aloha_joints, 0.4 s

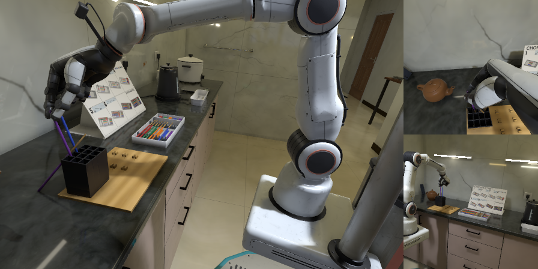R joints -17 9 95 8 38 18, 682 286 1095, 2 57 -82, 98 -16 -8, 0, tips 21 53 177, 23 75 178, 9 63 90, -15 60 81, -31 59 73. Torso joints 440. Base. Camera 162 647 1309, 31 -85 -42, -92 -37 9
[-0.291, 0.156, 1.664, 0.142, 0.663, 0.312, 0.00, 0.021, 0.053, 0.177, 0.023, 0.075, 0.178, 0.009, 0.063, 0.090, -0.015, 0.060, 0.081, -0.031, 0.059, 0.073, 0.440, 0.000, 0.000, 0.000]

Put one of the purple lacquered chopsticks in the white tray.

[-0.296, 0.157, 1.622, 0.106, 0.709, 0.329, 0.00, 0.022, 0.060, 0.174, 0.025, 0.068, 0.176, 0.009, 0.063, 0.090, -0.015, 0.060, 0.079, -0.031, 0.058, 0.074, 0.440, 0.000, 0.000, 0.000]
